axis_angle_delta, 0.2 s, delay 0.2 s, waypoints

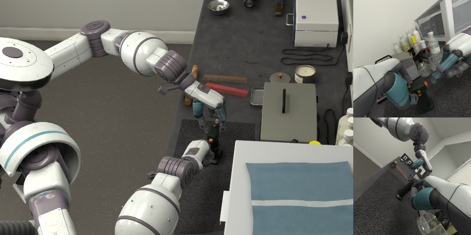R 541 -409 90, 44 3 -90, 74 56 38, 0, tips 45 95 117, 40 136 149, 8 50 80. L 654 -307 120, -2 -26 -96, -57 79 -21, 13, tips 22 -35 153, 23 -81 155, 9 -56 79. Camera -231 -1472 1403, 41 65 -64, 81 -58 -7

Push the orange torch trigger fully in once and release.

right position: 0.3 -0.2 -0.1; rotation: 0.25 -0.06 -0.97 0.5; thumb: 0.0 0.1 0.1; index: 0.0 0.0 0.0; middle: 0.0 -0.1 0.0
left position: 0.0 0.0 -0.7; rotation: 0.18 -0.80 -0.57 0.2; gripper: 0.0; thumb: 0.2 -1.7 -0.5; index: 0.3 2.0 -0.6; middle: 0.0 0.0 0.0
